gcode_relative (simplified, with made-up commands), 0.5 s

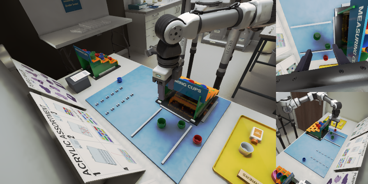R 791 58 209, -2 0 -100, -100 2 2, 59. Base. Camera 1145 234 554, -56 -51 -66, -61 79 -9

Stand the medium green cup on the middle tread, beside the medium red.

G91 G1 X19.0 Y-2.4 Z-102.1 A0.0 B-0.5 C6.2 S58.5
